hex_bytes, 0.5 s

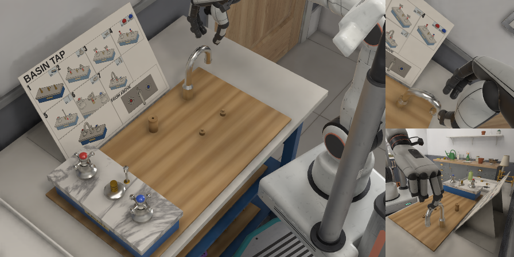R 60 1151 1395, 0 100 -2, -77 1 64, 37, tips 21 38 176, 33 95 178, 9 96 178, -14 57 94, -30 56 85. Camera 1352, 1 75 66, 100 -1 0

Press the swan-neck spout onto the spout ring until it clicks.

8187BD9D87F97F7800BB9800800800800800800800800800800800800800800800
